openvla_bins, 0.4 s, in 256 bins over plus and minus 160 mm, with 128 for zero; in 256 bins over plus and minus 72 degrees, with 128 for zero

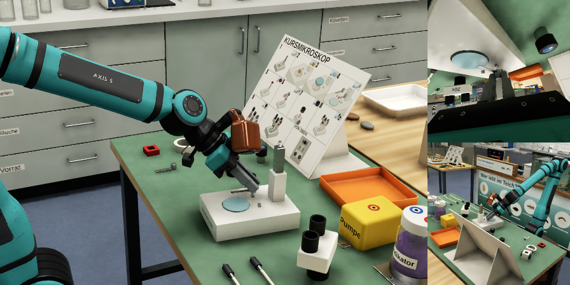R 87 92 1225, 69 70 20, 16 -42 90, 14. Camera 685, 1 -90 -43

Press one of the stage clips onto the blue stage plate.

128 132 130 129 128 126 0
